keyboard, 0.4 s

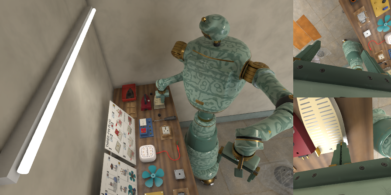R 23 1120 1133, 1 100 1, 100 -1 3, 2. L 270 723 323, 0 100 0, -75 0 67, 110. Base. Camera 2037, -7 68 73, 99 11 0

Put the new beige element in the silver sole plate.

R> f8 s1 x2
